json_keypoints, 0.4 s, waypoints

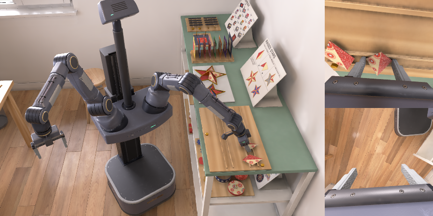R 284 -516 292, 0 0 -100, 0 100 0, 110. L 591 436 26, 22 39 -89, -88 48 0, 64. Base. Camera 1306 -501 1355, -64 36 -68, 51 86 -3
{"right": {"points": [284.1, -515.8, 411.5, 283.9, -580.7, 291.5, 283.9, -450.7, 291.6]}, "left": {"points": [564.7, 388.9, 133.3, 554.4, 456.4, 26.1, 627.9, 415.8, 26.3]}, "base": [0.0, 0.0, 0.000]}

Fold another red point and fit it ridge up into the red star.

{"right": {"points": [283.6, -515.1, 411.9, 283.5, -580.1, 291.9, 283.5, -450.1, 292.0]}, "left": {"points": [537.1, 400.0, 195.6, 520.8, 461.9, 87.1, 592.4, 432.9, 87.3]}, "base": [0.1, -0.2, -0.001]}
